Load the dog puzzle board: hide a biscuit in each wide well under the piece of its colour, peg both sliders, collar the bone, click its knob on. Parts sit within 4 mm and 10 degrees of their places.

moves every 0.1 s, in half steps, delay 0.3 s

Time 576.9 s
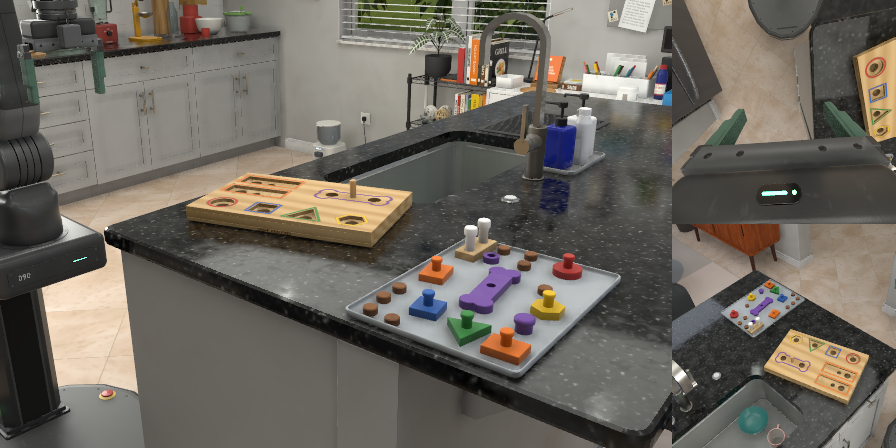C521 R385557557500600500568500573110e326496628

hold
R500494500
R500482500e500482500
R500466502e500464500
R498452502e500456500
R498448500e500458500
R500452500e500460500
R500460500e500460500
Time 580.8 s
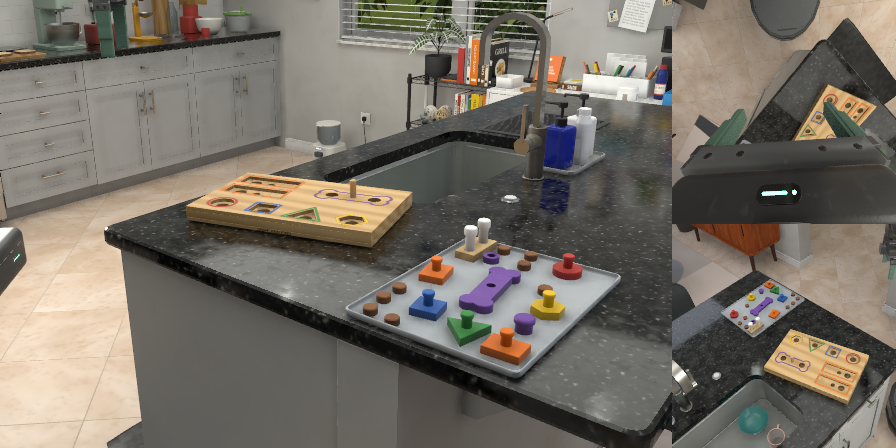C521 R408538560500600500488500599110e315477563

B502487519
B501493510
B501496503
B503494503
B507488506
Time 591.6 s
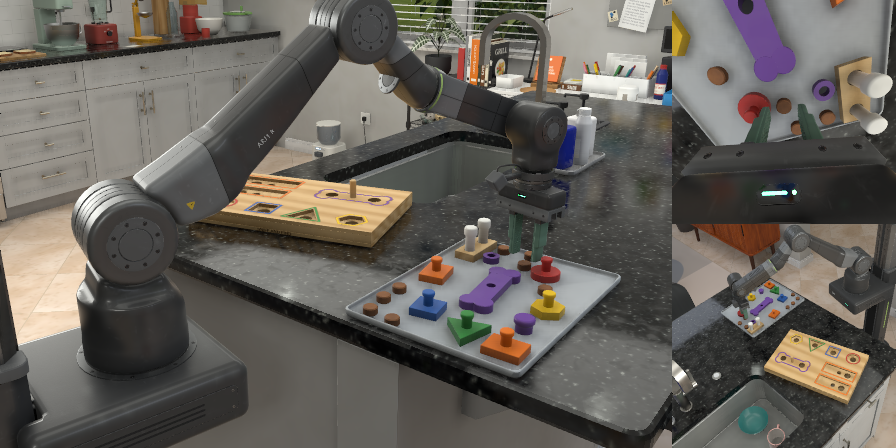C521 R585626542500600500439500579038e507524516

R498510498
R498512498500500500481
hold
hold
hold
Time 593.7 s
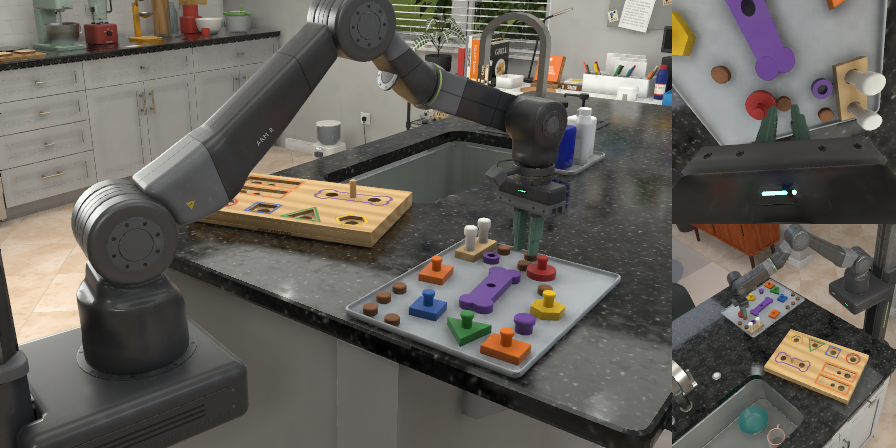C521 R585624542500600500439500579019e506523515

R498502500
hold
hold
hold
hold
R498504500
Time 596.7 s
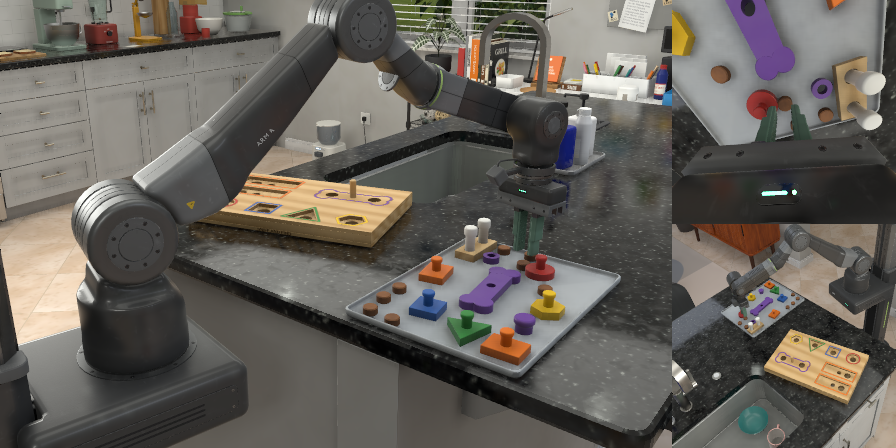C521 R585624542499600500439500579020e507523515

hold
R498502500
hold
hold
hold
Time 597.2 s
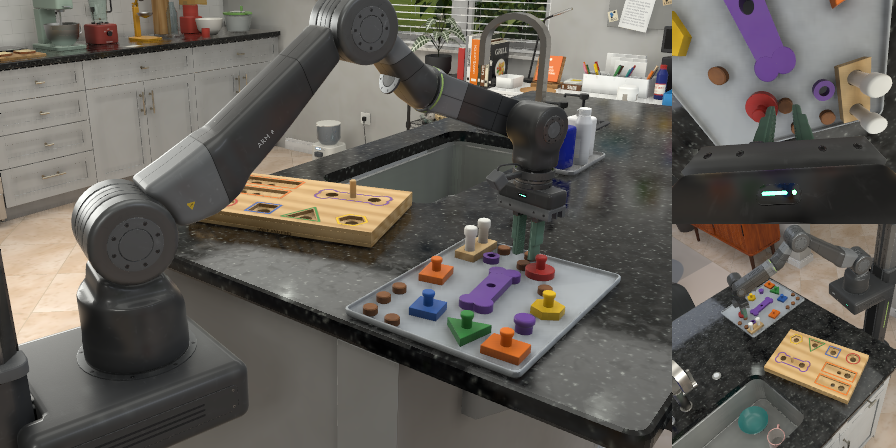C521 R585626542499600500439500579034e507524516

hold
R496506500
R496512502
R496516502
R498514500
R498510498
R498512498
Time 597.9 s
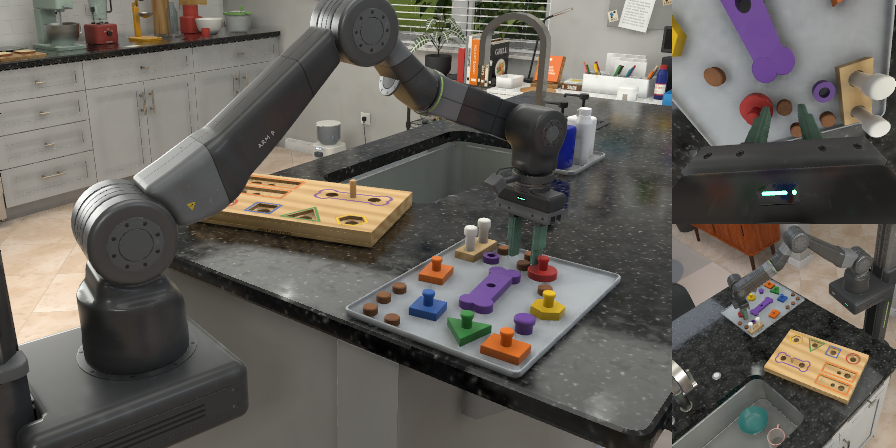C521 R585628542499600500439500579038e507525516

R498512498500500500482
hold
hold
hold
hold
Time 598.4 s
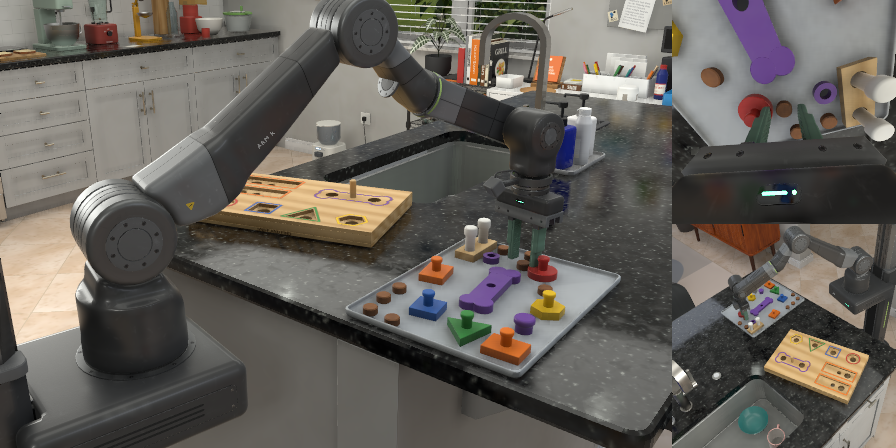C521 R585629542501600499439501579038e508525516

hold
R494510500
R494506500
R494498500
R496486500
R496474500
R498474498
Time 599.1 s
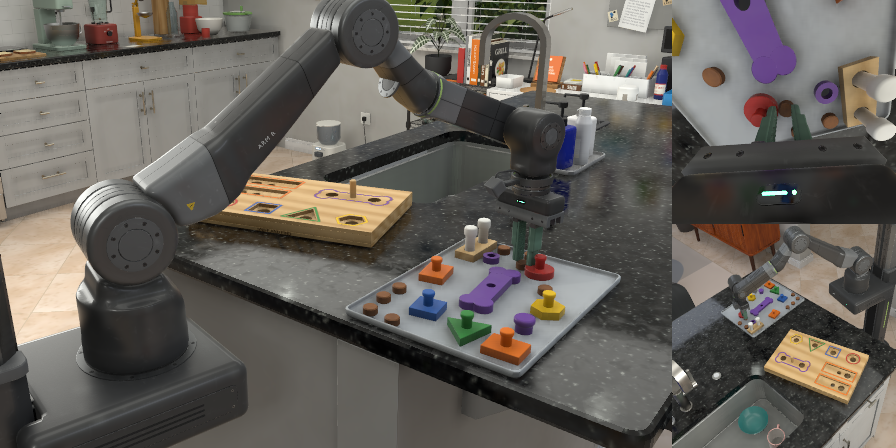C521 R585629542500600499439501579020e508525516

R498482498
R498490500
R498494500
hold
hold
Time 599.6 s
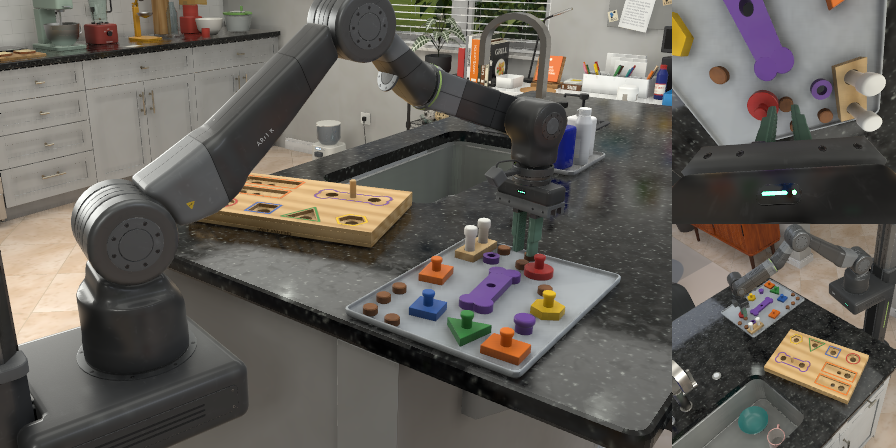C521 R585624542500600500439500579020e506523516

R498492500500488500518
R498488500500474500500
R498490500502468500500
R498494498500468500500
R498496498500468500500
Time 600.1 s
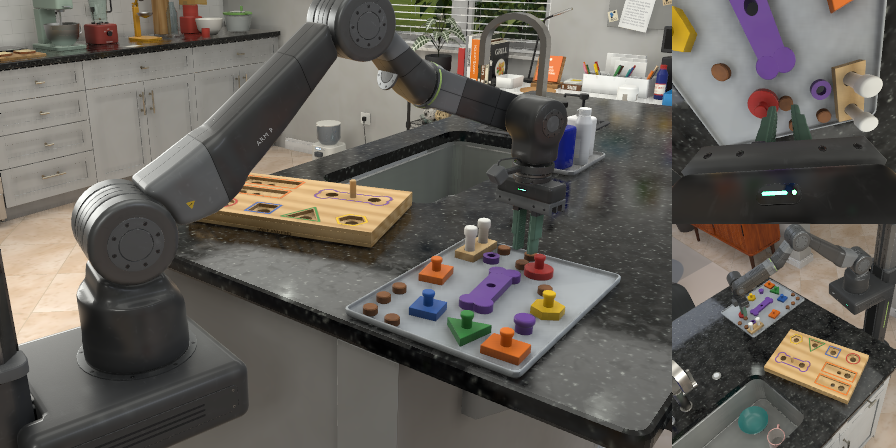C521 R585623542500600500434500575023e506523515

R498496500500466500500
R498496500500466500500
R498496500500468500500
R498498500500470500500
R498498498500470500500
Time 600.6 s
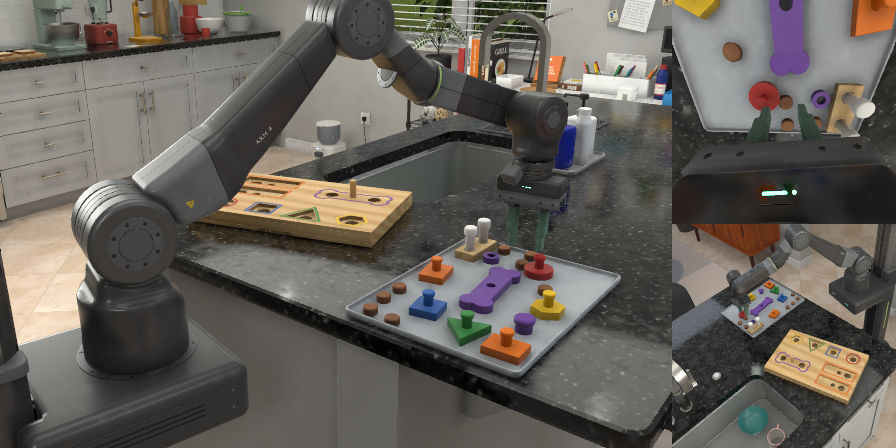C521 R585622542500600500414500551038e506522515

R498498498500472500500
R498498498500474498500
R498498500500472498500
R496498500500468500500
R498500500500468500500
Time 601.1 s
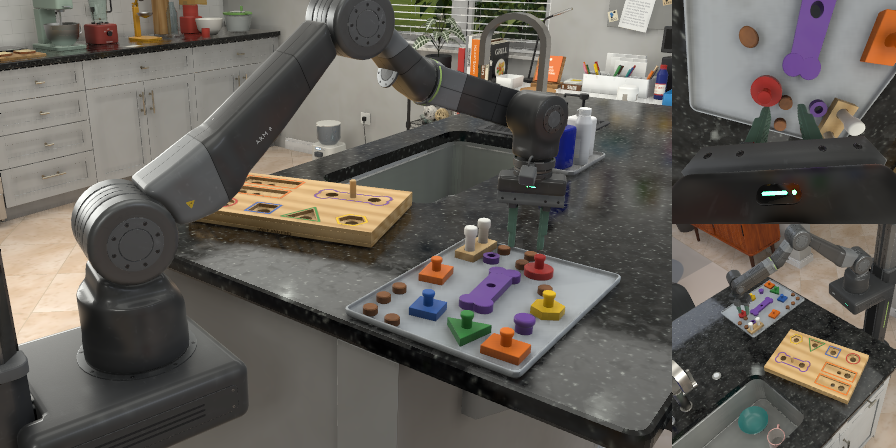C521 R585621542500600500403500524038e506522515

R498500500500470500500
R498500500500470500500
R498500498500468500500
R498500498500466500500
R498500498500466500500
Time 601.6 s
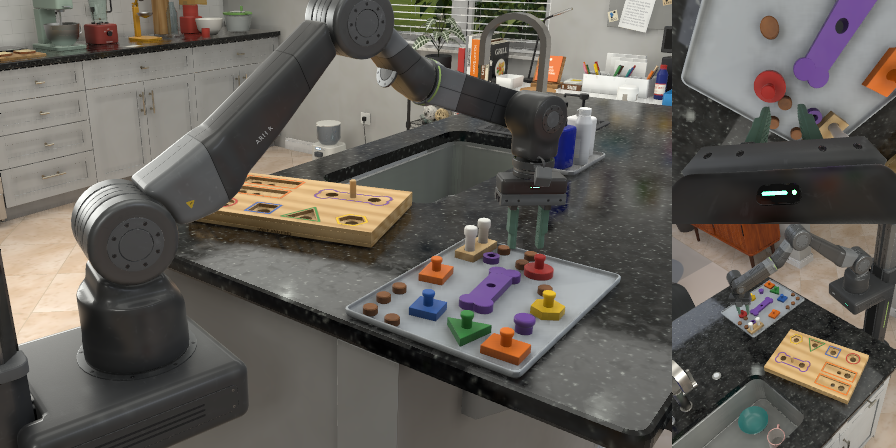C521 R585621542500600500400500495038e506522515

R498502500500466500500
R498502500500466500500
R498504500500466500500
R498508500500466500500
R498514500500470500500
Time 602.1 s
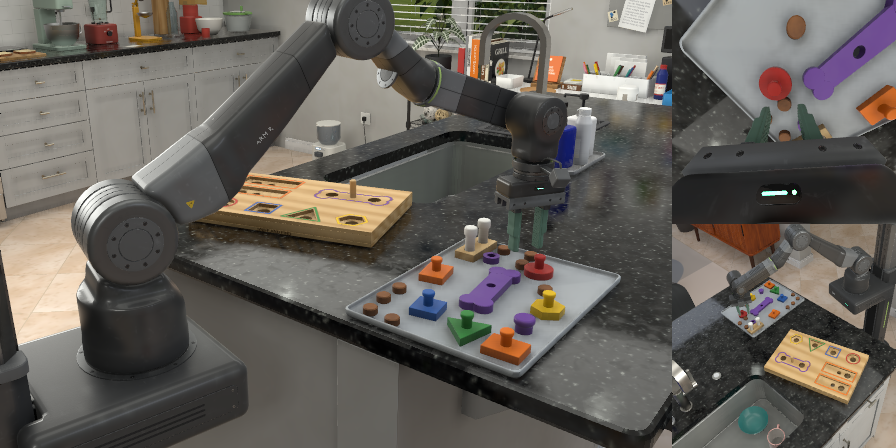C521 R584622542500600500407500463038e506522515

R498516498502476500500
R498510498502486500500
hold
hold
R496502502
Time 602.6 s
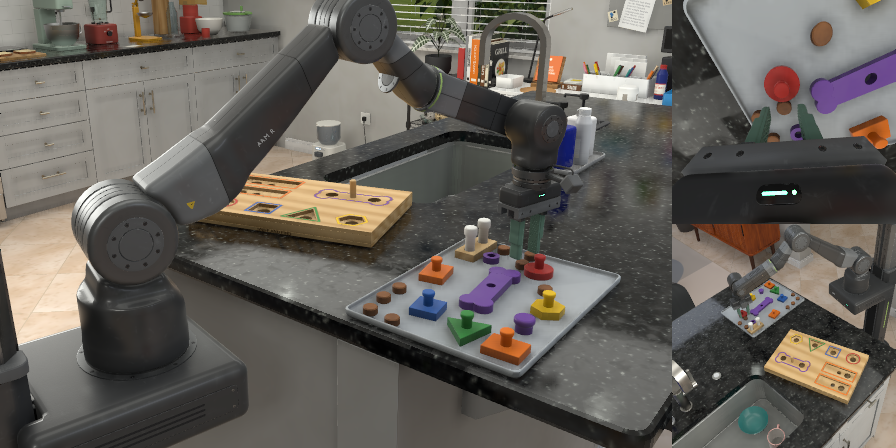C521 R585626542500600500421500439038e507523516

R494504504
R494506504
R496506502
R498510500
R498514498
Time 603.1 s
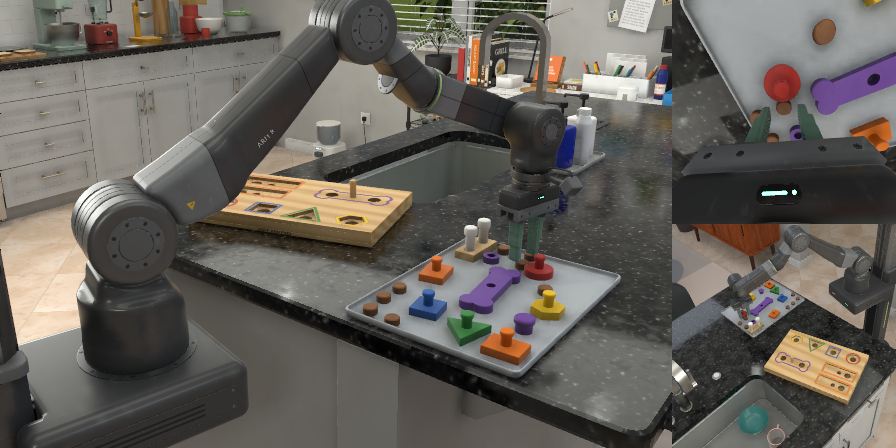C521 R584627543500600500421500439038e507524516

R498512498
R498506498
hold
hold
R500498500500500498482
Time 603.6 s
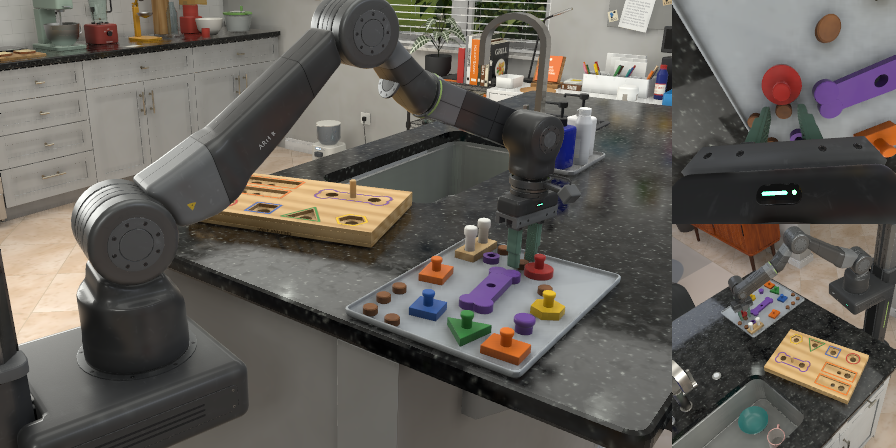C521 R584630543499600500421500439038e508525517

hold
hold
hold
hold
hold
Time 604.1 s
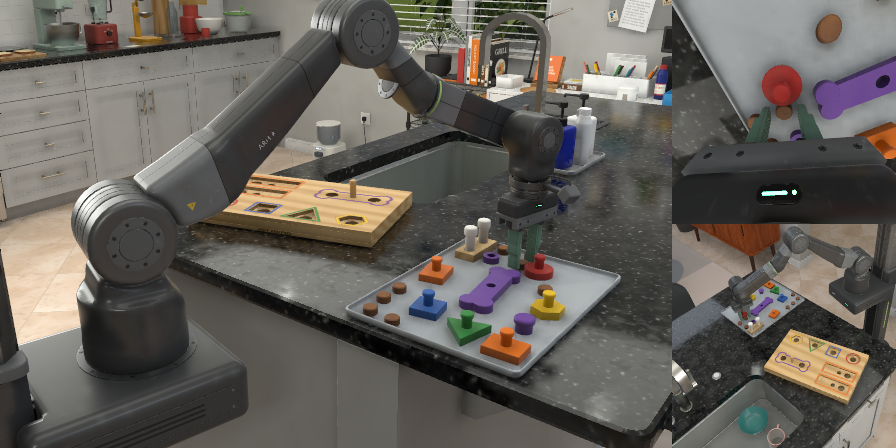C521 R584630543500600500421500439037e508525517

hold
R498492500500500500496
R498486500
R498476498
R496472498
R496476498
R498482500
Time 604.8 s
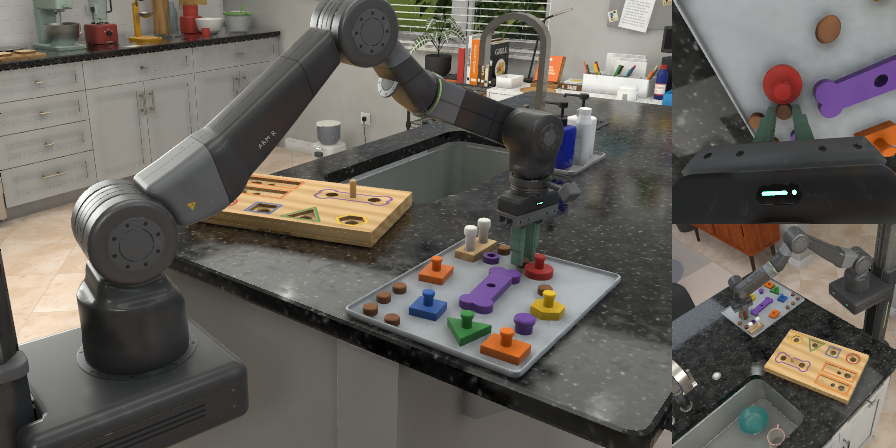C521 R584629543500600500421500439023e507525516

hold
hold
hold
hold
R498478500
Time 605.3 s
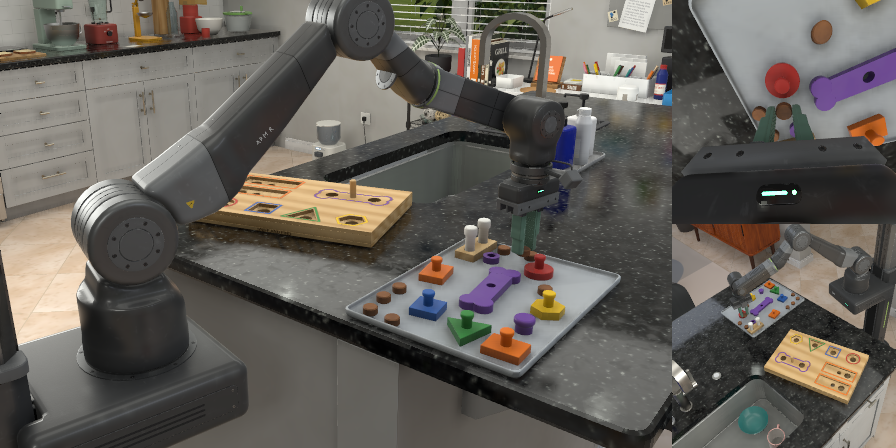C521 R584624543500600500421500439023e506522516

R494456502
R475448511500502500500
R451452523500504500500
R428462538500506500500
R412472547500506500500
R405484549498506500500
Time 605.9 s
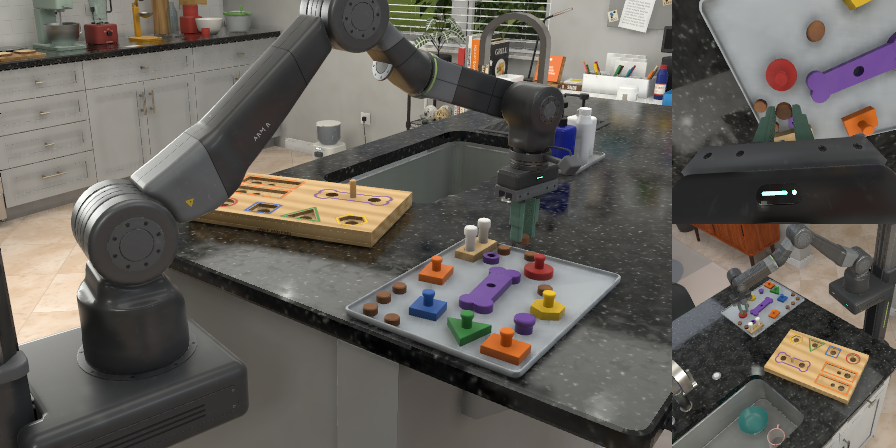C521 R582617544500600500421500439023e503518515

R405492549500508502500
R405496551500508502500
R405496551500508500500
R403498549500508500500
R405500549500506500500
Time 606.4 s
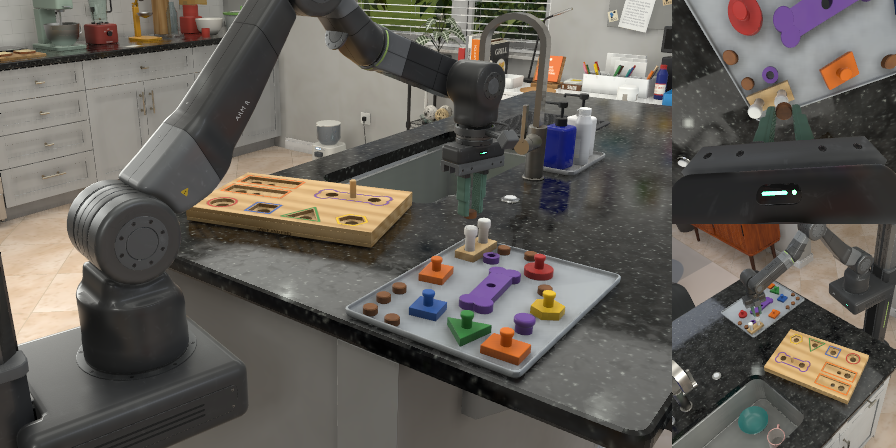C521 R559610557500600500417500444023e487507518

R407500549502506500500
R405504549502508502500
R405510549500508502500
R408518547500506502500
R420532542500506500500
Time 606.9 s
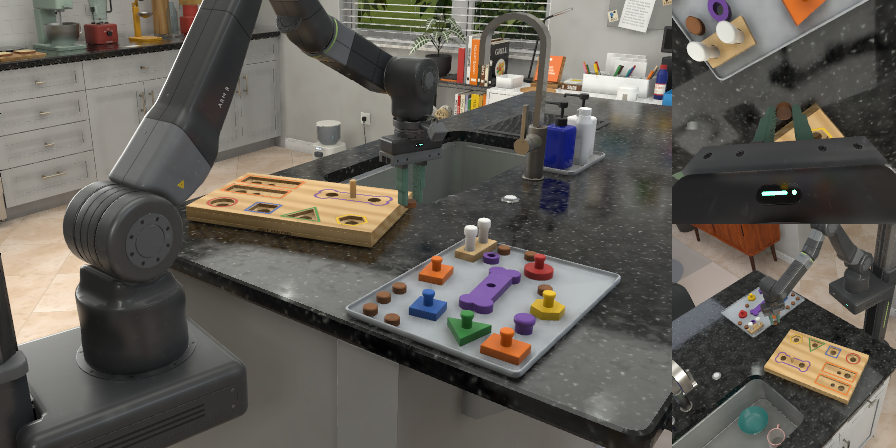C521 R533610571501600500413500450023e472500523

R436544534500506500500
R459544518
R482534507
R496518500
hold
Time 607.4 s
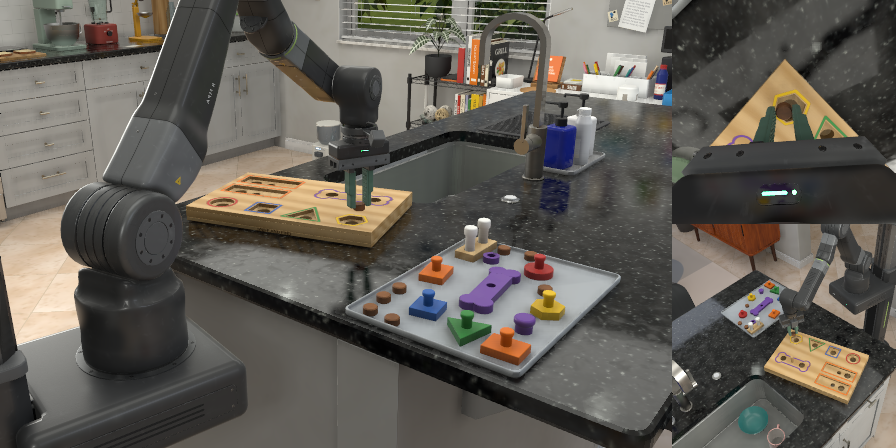C521 R510618584500600499410500456023e462501530

hold
hold
hold
R500498496
hold
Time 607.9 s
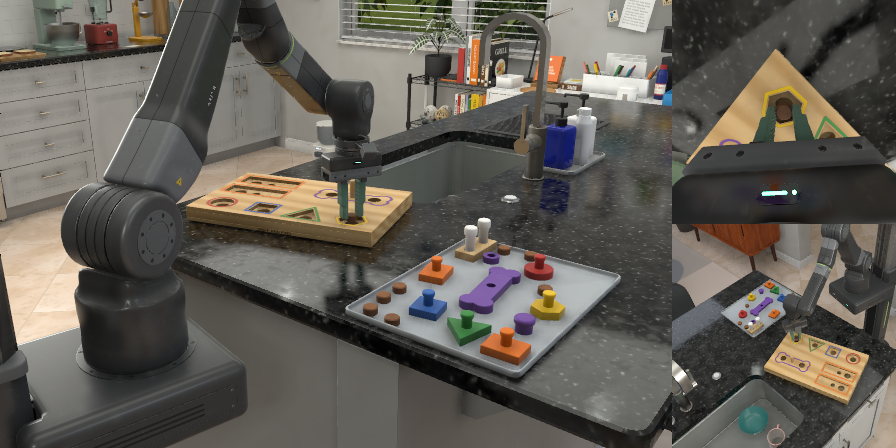C521 R508623585500600499410500456023e462503533

R500498496
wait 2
R500502498
R500506498
R500506496
R500504496500500500510
R500500498502500500507
hold
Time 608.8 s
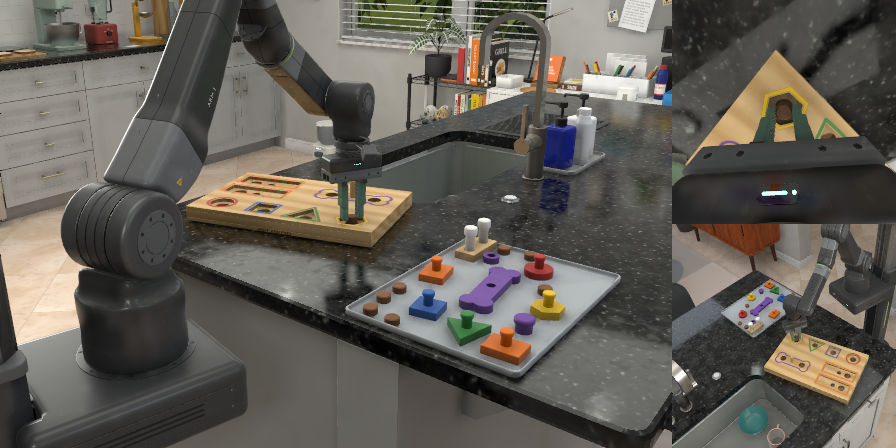C521 R508624585500600499410500456023e463503533

R498498498500500500500
hold
hold
hold
hold
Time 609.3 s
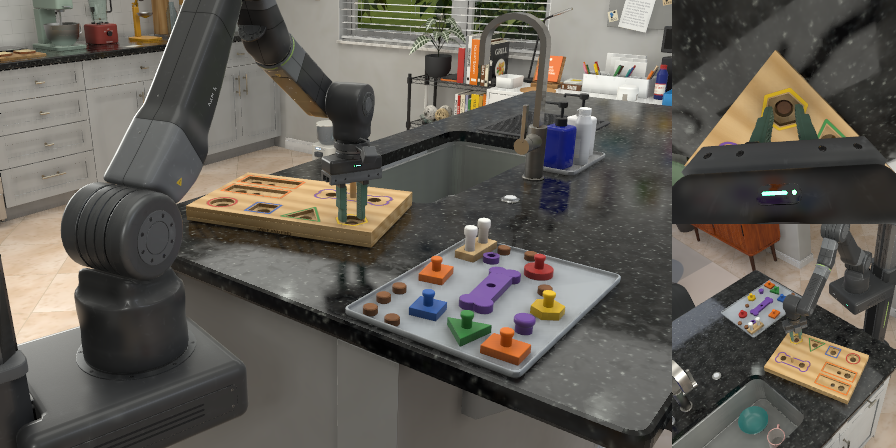C521 R508624585500600500410500456030e463503533

hold
R503482488
R507468474500496500504
R515466447500492500500
R522474423500488500500
R527482406500486500500
R529488400500484500500
R530492398500484500500
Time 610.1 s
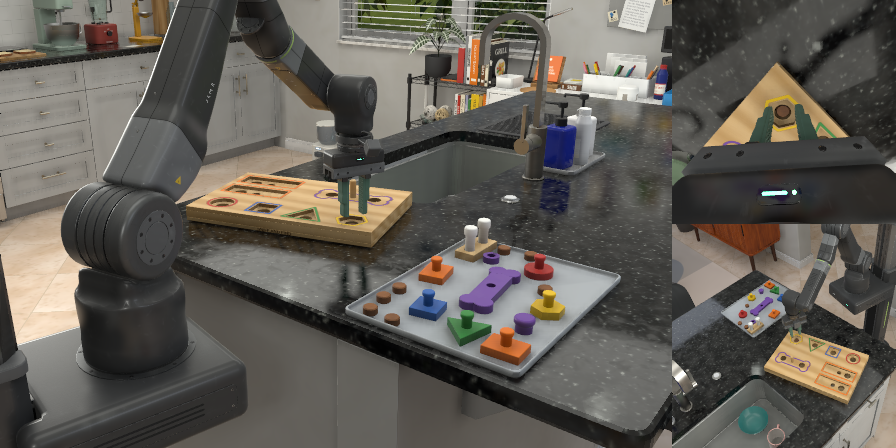C521 R510619579500600500411500454030e462499528

R528496398500484500500
R528500398500484500500
R528502398498484500500
R528506398498484498500
R529512400500484498500
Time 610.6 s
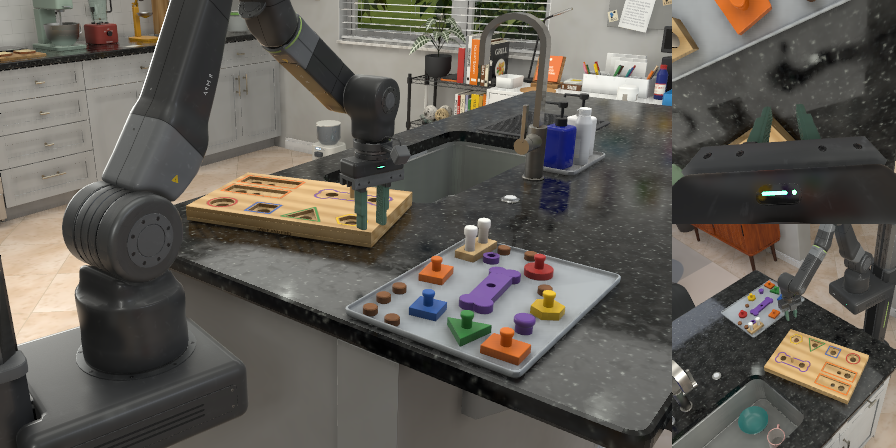C521 R518616552500600500419500441034e465492513

R525522410500486500500
R520530425498490500500
R511534451498494500500
R505530478500496500500
R502518492
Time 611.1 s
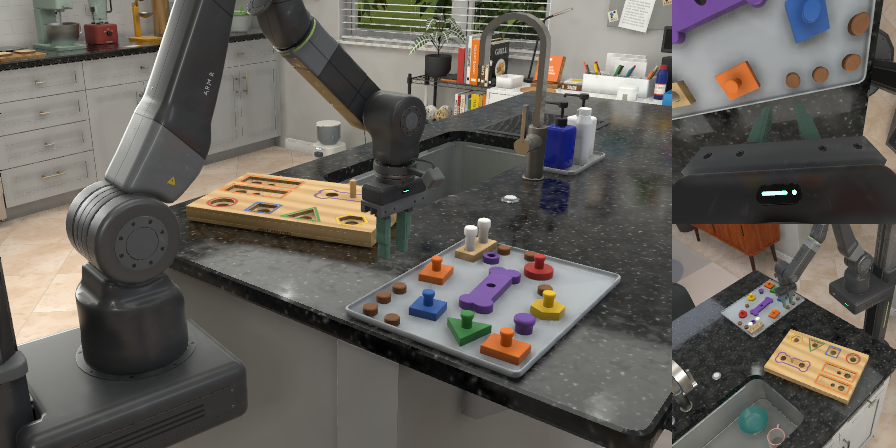C521 R525619525500600501429500430034e470490502

hold
hold
hold
hold
R498498500
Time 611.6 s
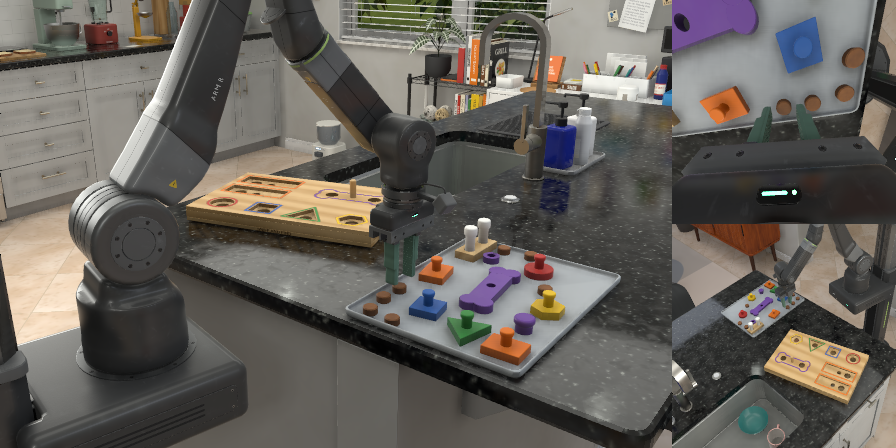C521 R528626519500600500432500427034e476492502

R496498502
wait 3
R498506498
R498512498
R498514500
R498514500
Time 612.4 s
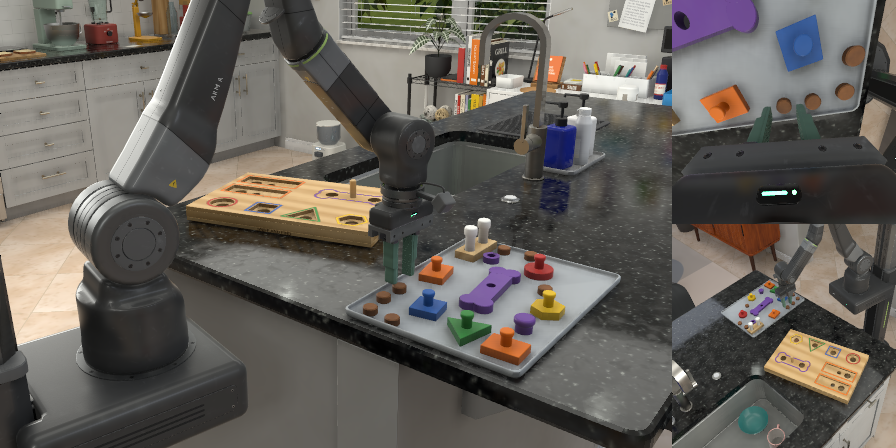C521 R527626519500600500431500427034e475492502

R498512498
R498508498
hold
hold
R498498500500500498485
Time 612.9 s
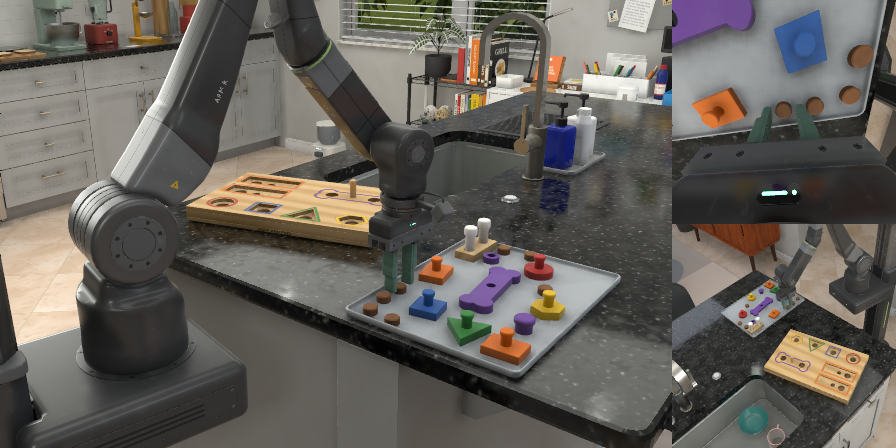C521 R527630519500600500431500427034e478494504

hold
hold
hold
hold
R498494498
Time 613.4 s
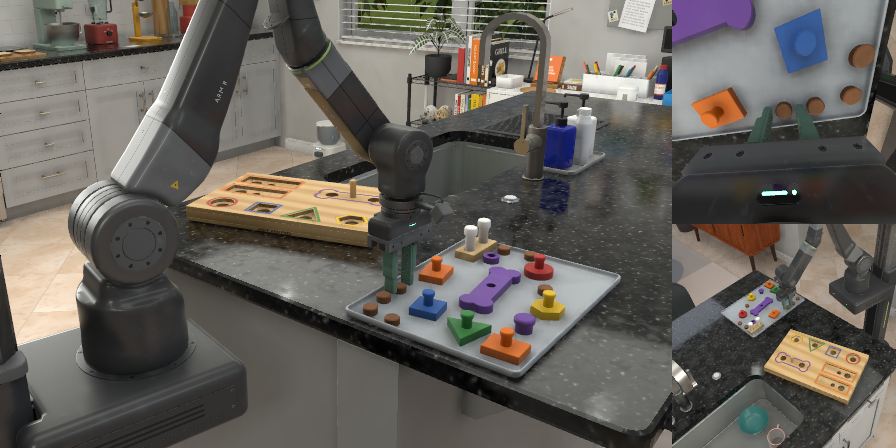C521 R527630519500600500431500427024e478494504

R498486498
R500478498
R500472498
R498474498
R498482500
R498492500
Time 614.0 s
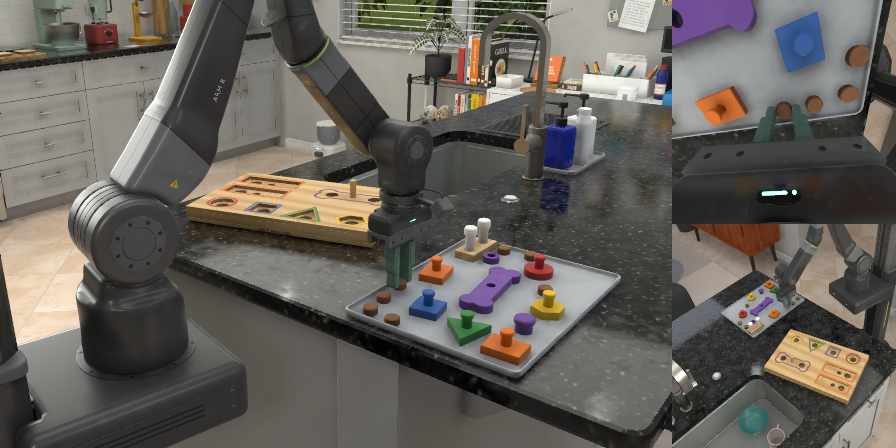C521 R527628519500600500431500427023e476493503

hold
hold
R493484510
R483470525500502500500
R467468550500504500500
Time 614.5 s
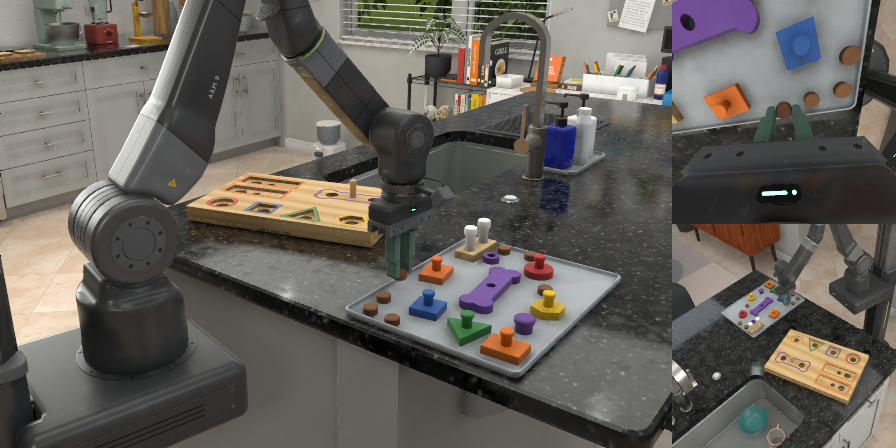C521 R527624519500600500431500427023e474491502

R454476571500506500500
R449482585500506500500
R445490589500506502500
R445496591502506502500
R445498591502506500500
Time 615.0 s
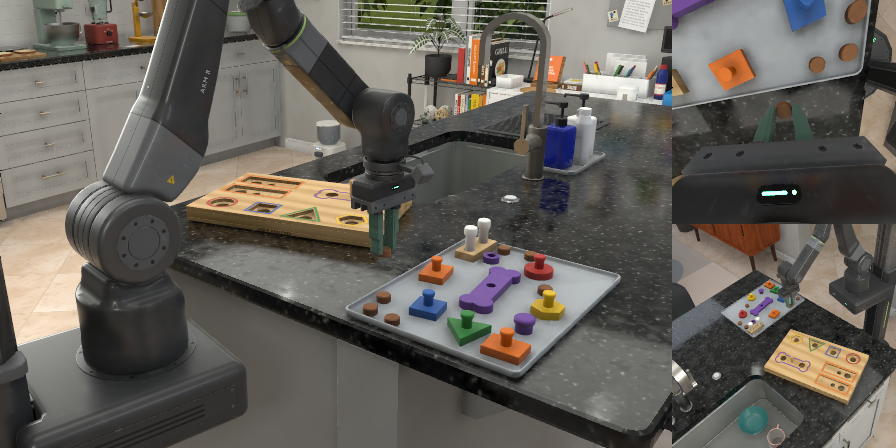C521 R520617532501600499429500430023e466489503

R443498591500506500500
R445498591502508500500
R445500589502508502500
R445500589500506502500
R445502589500506500500
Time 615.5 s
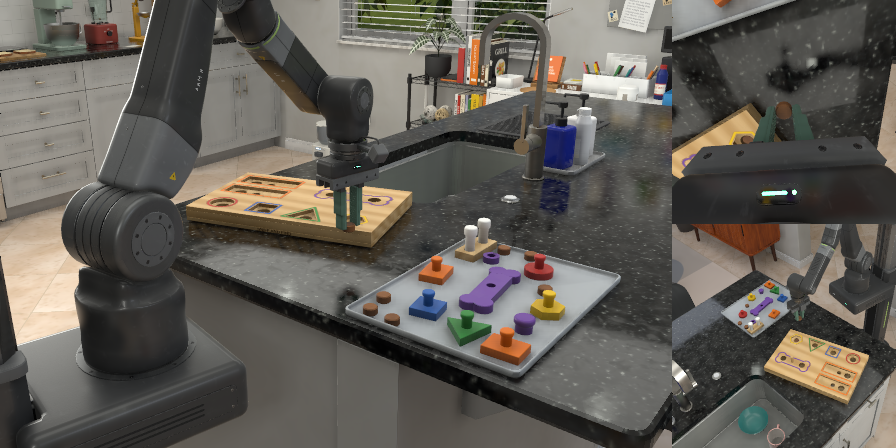C521 R505616558501600499425500434023e459490514

R445506587502506500500
R451510583502506500500
R456516573502506500500
R469522550
R483522525
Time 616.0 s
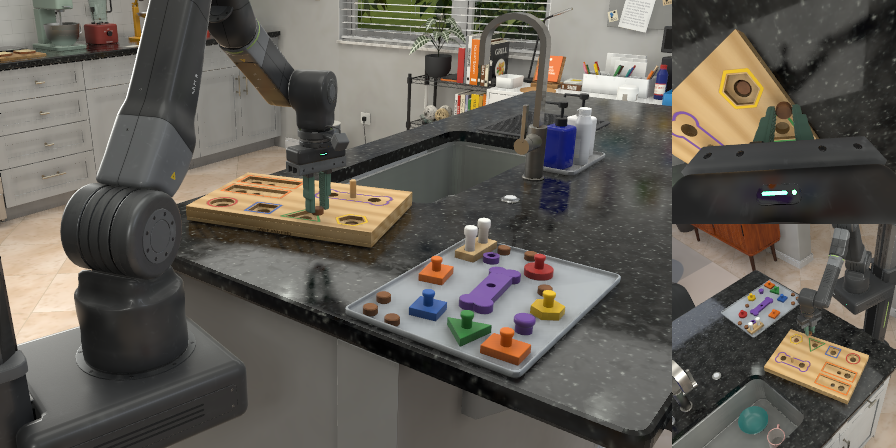C521 R490618583500600499421500439023e452495526

R494512508
R498502500500502502500
hold
R500498496500500500500
R500500496
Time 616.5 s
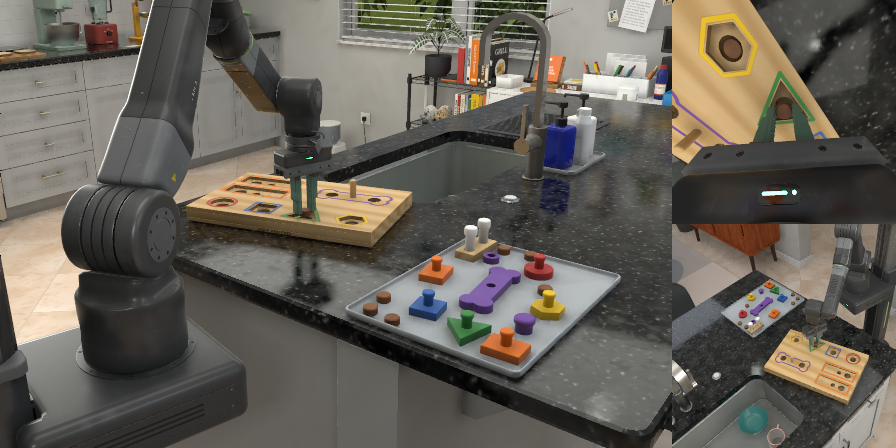C521 R484623593500600500419500441023e449500535

R500502496
R500504496
R500504496
R500504496500500500510
R500502496500500500507
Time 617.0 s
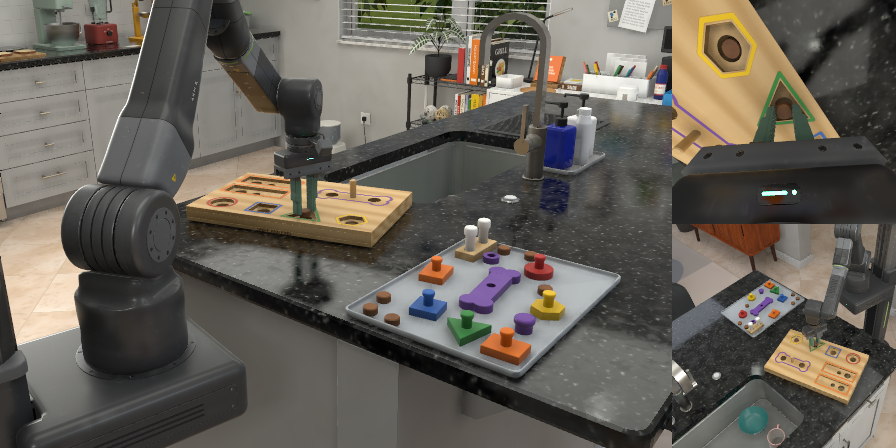C521 R484623593500600500419500441023e450501535

hold
hold
hold
hold
hold
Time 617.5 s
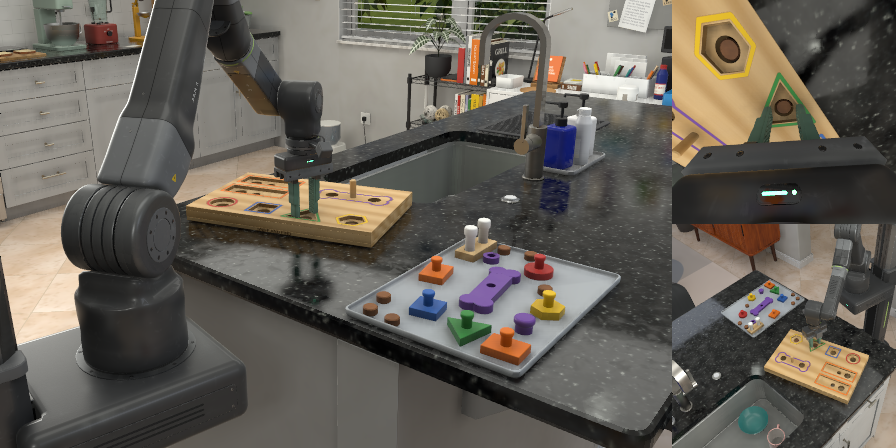C521 R484624593500600499419500441033e450501536

hold
hold
hold
R500496496
R502496494
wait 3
R501484490
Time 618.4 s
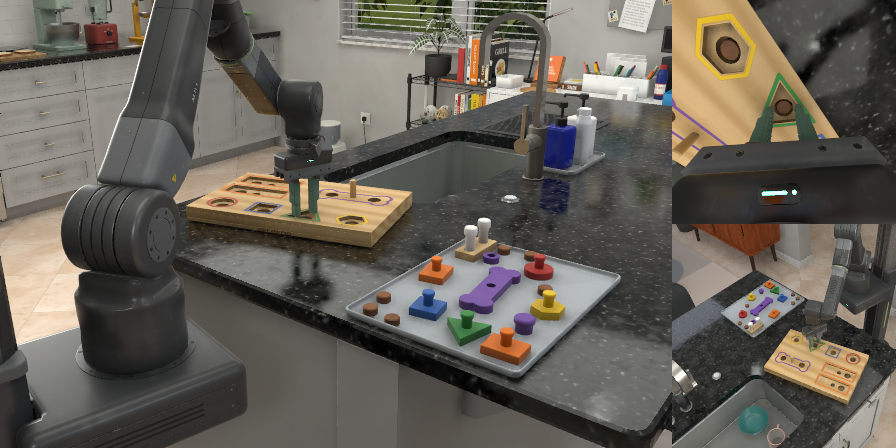C521 R484624593500600499419500441030e450501535

R509468477500500500508
R521466451
R532472428502498500500
R537480412
R539488406500498500500
R541494406
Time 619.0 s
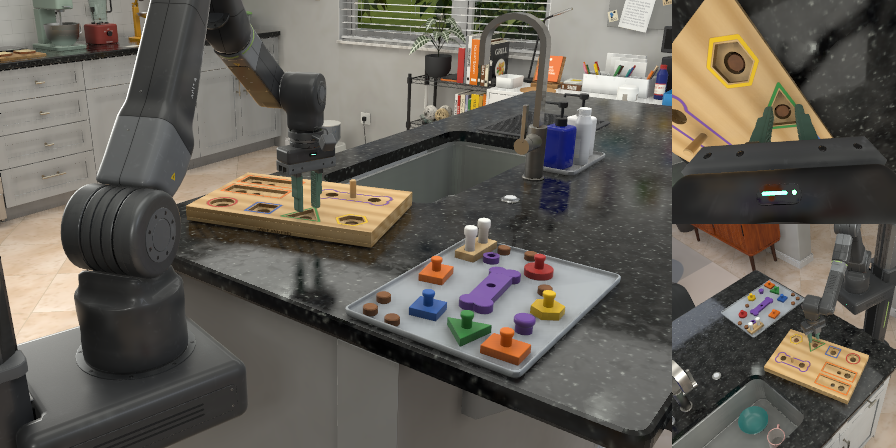C521 R487619587500600499419500441030e450497530

R541496404
R541498404498498500500
R541498404
R541498406500498498500
R541500406500498498500
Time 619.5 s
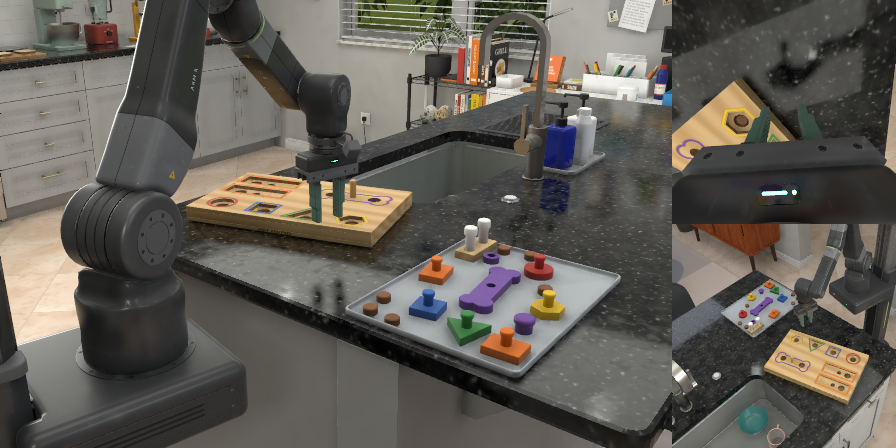C521 R498616562500600501420500440038e454490516

R541500404
R541502404498498500500
R541506406
R539514408500498498500
R535524418
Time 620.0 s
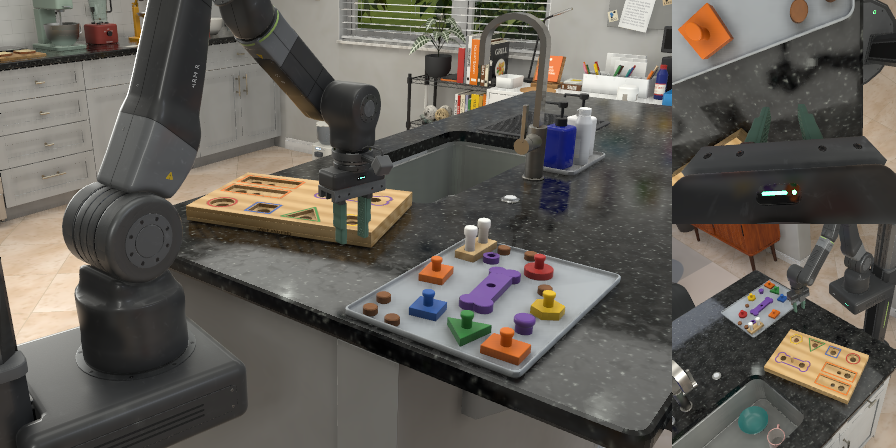C521 R509616536500600500421500439038e459487504

R530532430
R520534457498498500500
R507530480
R502516492
R500504498
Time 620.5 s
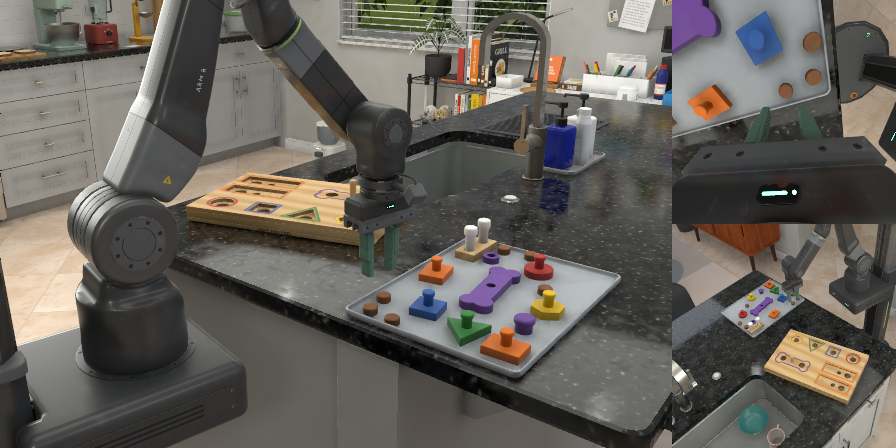C521 R519621513500600501422500437038e468487497

R498500500
hold
hold
hold
R498498500
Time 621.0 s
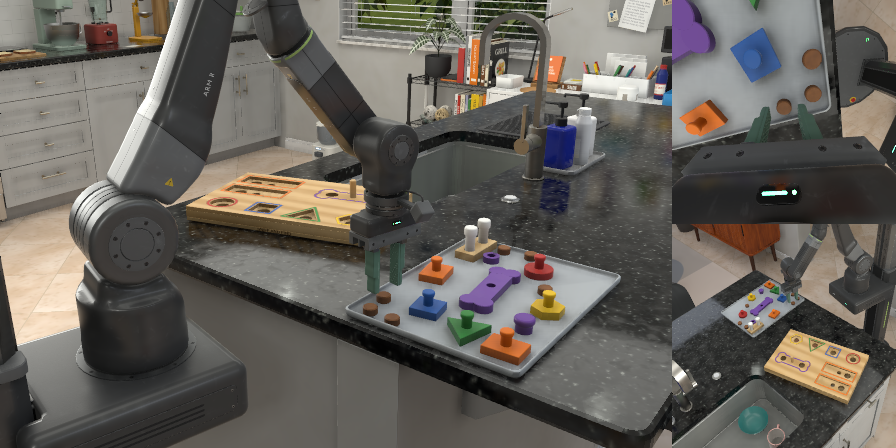C521 R520626510500600500423500437038e472489498

hold
R498500500
R498500500
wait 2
R498504500
R498510500
R498514500
R500516500
R500512500
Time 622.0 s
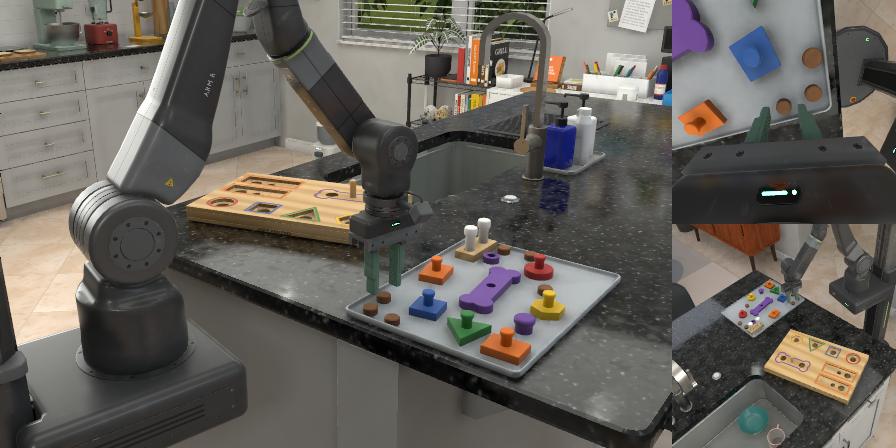C521 R520627510500600500423500437038e472490498

R498508498
hold
hold
R500498500500500500481
hold
